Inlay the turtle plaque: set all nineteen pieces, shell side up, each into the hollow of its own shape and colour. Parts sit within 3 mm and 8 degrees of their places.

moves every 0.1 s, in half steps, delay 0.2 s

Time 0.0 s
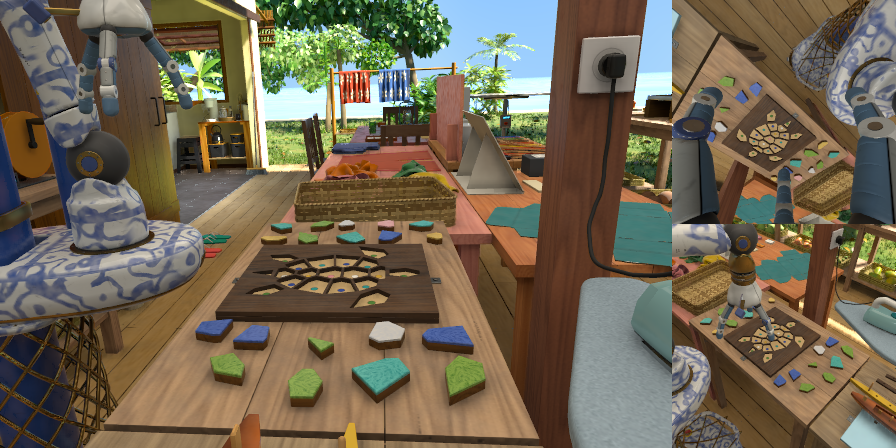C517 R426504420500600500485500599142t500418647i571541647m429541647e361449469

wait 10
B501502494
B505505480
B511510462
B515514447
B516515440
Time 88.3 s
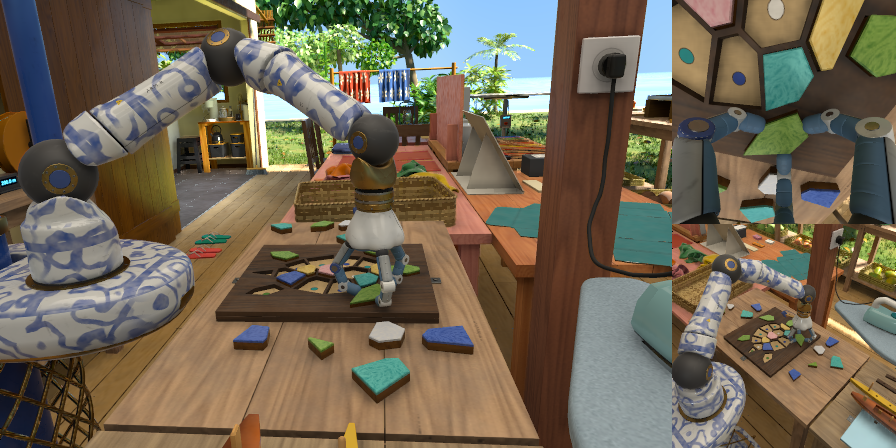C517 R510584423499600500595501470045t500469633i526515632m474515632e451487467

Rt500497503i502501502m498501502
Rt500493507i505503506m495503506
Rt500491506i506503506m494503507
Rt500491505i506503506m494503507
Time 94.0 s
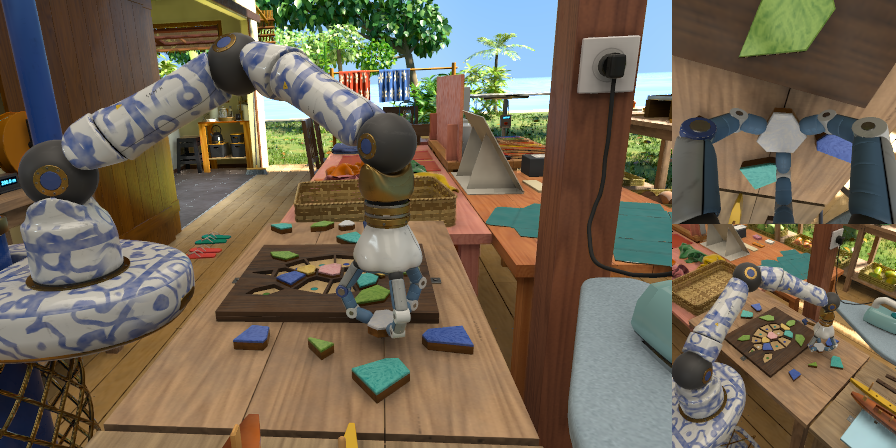C517 R512581397499600499594501466039t500471632i524513632m476513632e458491450

R484470609495484506500e459472578
R483486630494482509500e455482586
R481498642494482509500e452490586
R482506639494482509500e454498579
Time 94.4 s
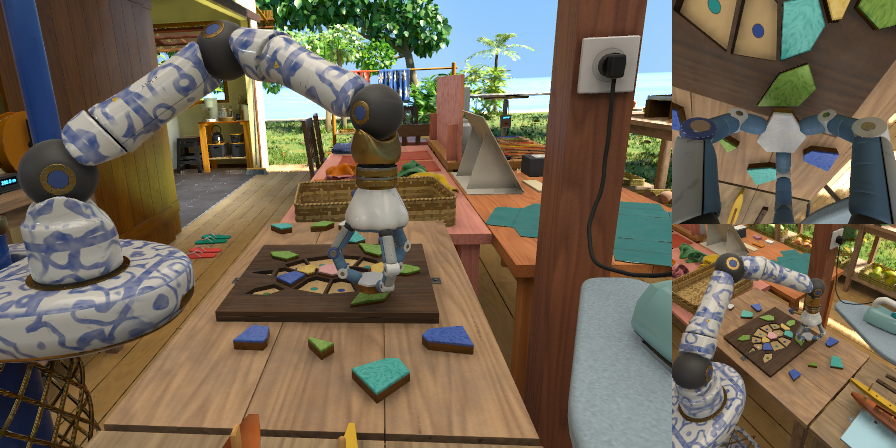C517 R509573416497600496597502475039t500471632i524513632m476513632e451485463

R483512620496484508500e462504566
R486516598498486507500e472508549
R491518562e484510529
R497516532500496503500
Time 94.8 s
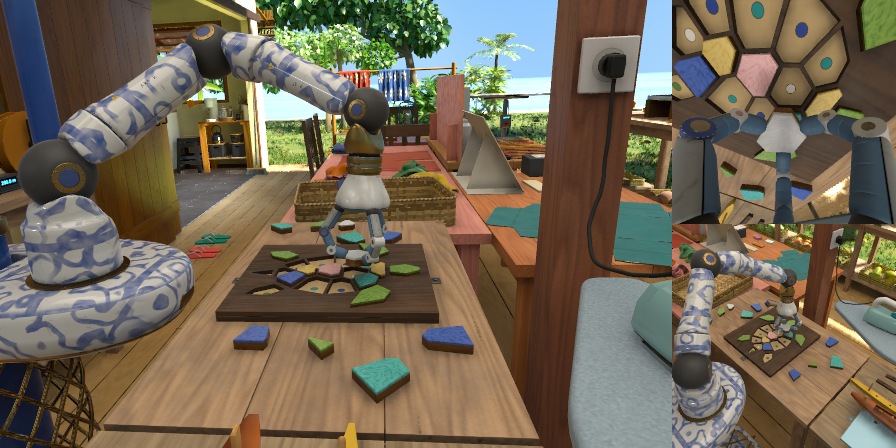C517 R505575443492599491599507487039t500471632i524513632m476513632e441484479

R500512510
R500508503
hold
hold
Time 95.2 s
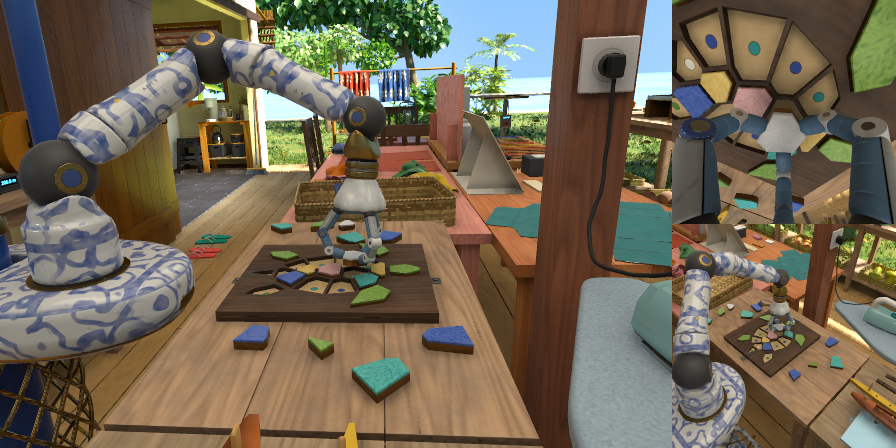C517 R504578450491599490599508490039t500471632i524513632m476513632e439486484

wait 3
R500508500499498498500
R500518500498498497500
R500520500
R499518498
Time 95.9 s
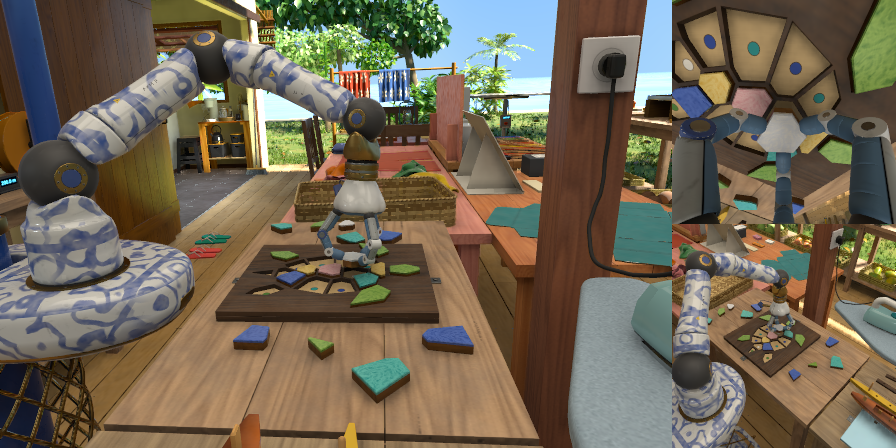C517 R504579450491599490599508490039t500471632i524513632m476513632e439486484

R499510498
R500504500
hold
hold
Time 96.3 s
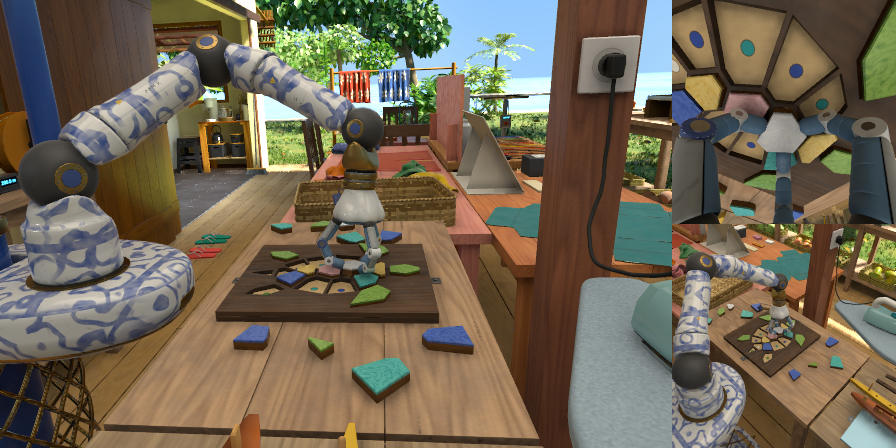C517 R504583449492599489599507490039t500471632i524513632m476513632e440487485

hold
Rt500502500i496498499m504498499
Rt500500499i499500500m501500500
Rt500499500i501500500m499500500
Rt500498500i501501500m499501500
Rt500498500i502501500m498501500
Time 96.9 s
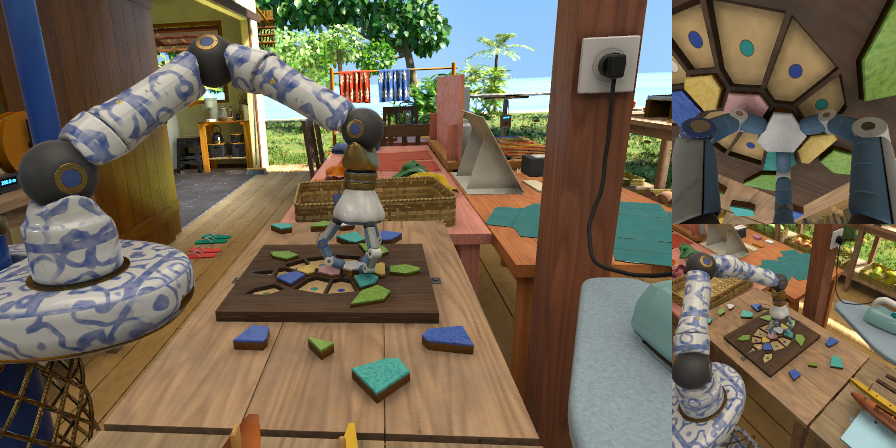C517 R504583450492599489599507490040t500471632i524513633m476513633e440488485

Rt500497501i502502499m497502500
Rt500495504i505503503m494504504
Rm494505504
Ri503502503m494505505
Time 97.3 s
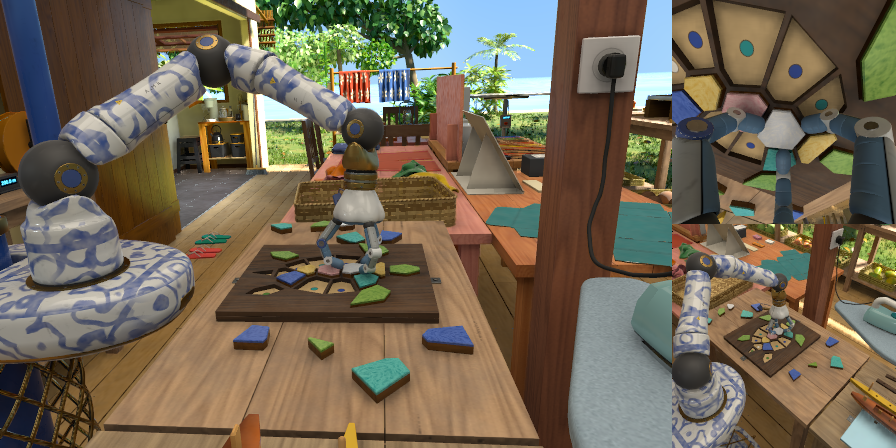C517 R504583450492599489599507490044t500468632i526514632m474514632e440488485

Rm494505504
R499502498t500496502
R499498498t500497501m493505504
R499492498t500497500
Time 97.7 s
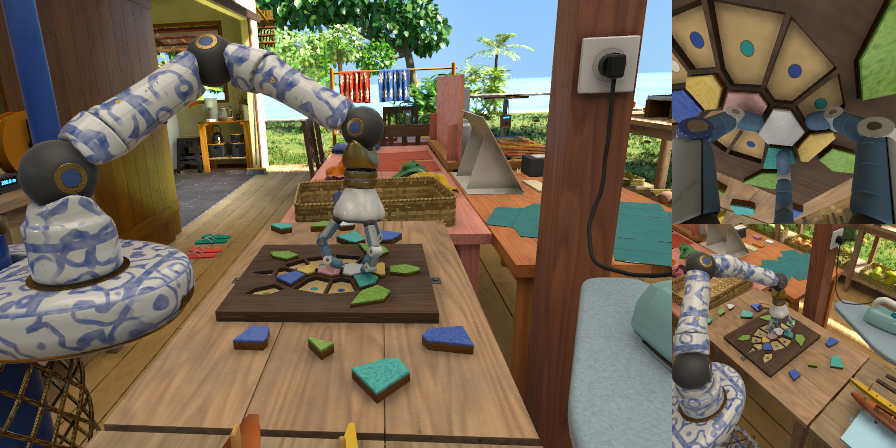C517 R504582450492599489599507490051t500467634i530517636m472516634e440487485

R498482501500498500500t500499498
R500474513501490502500t500501500m498501501
R501472534501480502500m503498498
R501478564504464502500t500501502m504497498e476488515
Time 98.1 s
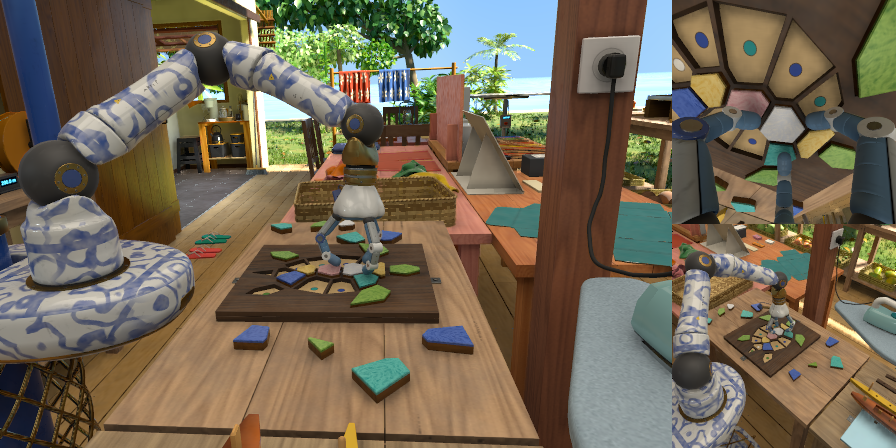C517 R504580450492599489599507491058t500464635i530517636m466520638e439486484

R500486590507448502500e471488522
R500492607508436501500e472488519
R500498617508432501500e475490516
R501500622510430500500e478496514
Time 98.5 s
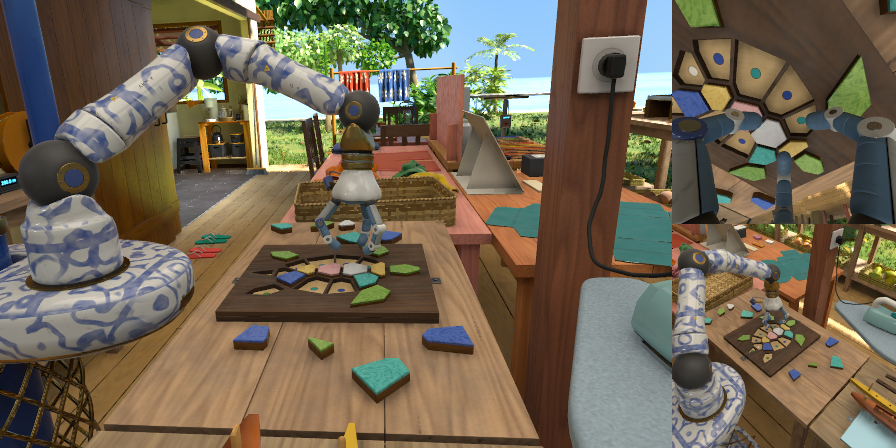C517 R504575462494599490598508516054t500465636i530517636m469518637e434483487

R501504622512430499500e484500512
R502508609510436497500e491504512
R501512594510444497500e496506511
R500516570509460498500
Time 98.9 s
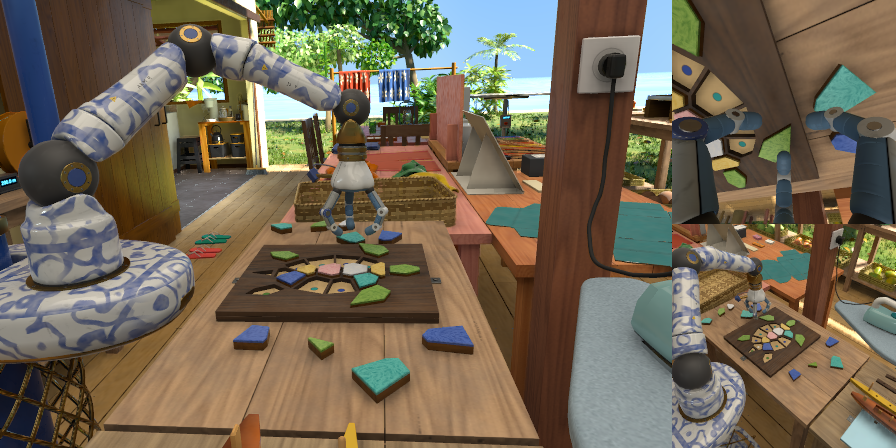C517 R503575488498600494578506563054t500465636i530517636m469518636e429482490

R500518540506478498500
R501516514503490498500
R500510503
R500504500
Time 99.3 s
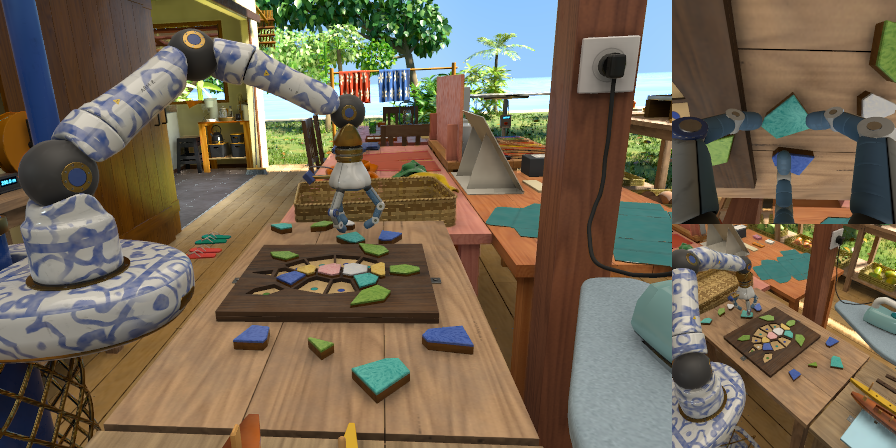C517 R503579503500600499555501583054t500465636i530517636m469518636e429484492

R500502500
hold
hold
hold
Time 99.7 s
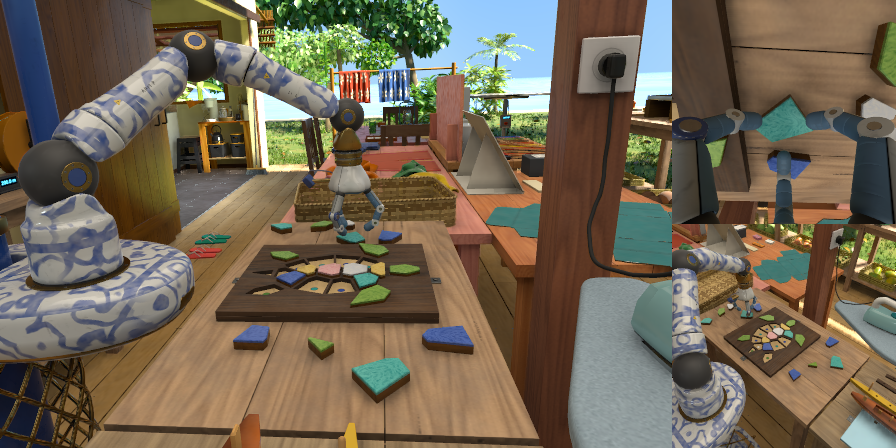C517 R503580504500600500554500584054t500465636i530517636m469518636e429484492

hold
R500506500
R500512500498500501500
R500518500
R500520503
R498522501
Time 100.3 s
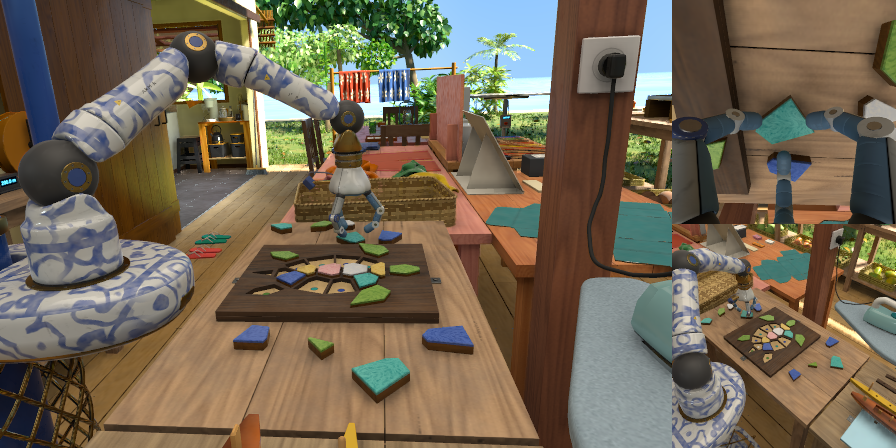C517 R503582504500600499554500584054t500465636i530517636m469518636e430485493

R500520500
hold
hold
R500500500
